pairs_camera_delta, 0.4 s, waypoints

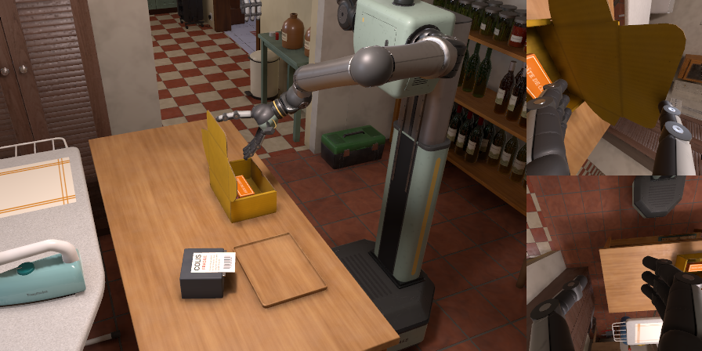R -59 -626 1934, 0 84 54, 37 50 -78, 80, tips 0 -49 145, 23 48 147, 0 48 147, -23 48 147. L -88 -123 1557, -84 49 23, -53 -68 -50, 126, tips 0 75 145, 23 -73 147, 0 -73 146, -23 -73 146. Base. Camera 998, 0 -84 -54

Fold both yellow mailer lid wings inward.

R: position x=+0 y=+0 z=+0 rotation rx=+0.1 ry=-0.1 rz=+0.1 grip=+1 thumb thumb_x=+0 thumb_y=+0 thumb_z=+0 index index_x=+0 index_y=+0 index_z=+0 middle middle_x=+0 middle_y=+0 middle_z=+0 ring ring_x=+0 ring_y=+0 ring_z=+0 | L: position x=-44 y=-4 z=-25 rotation rx=-0.4 ry=-3.8 rz=+11.3 thumb thumb_x=+0 thumb_y=+0 thumb_z=+0 index index_x=+0 index_y=+1 index_z=-1 middle middle_x=+0 middle_y=+0 middle_z=+0 ring ring_x=+0 ring_y=+0 ring_z=+0 | base forward=+0 left=+0 turn_left=+0.0
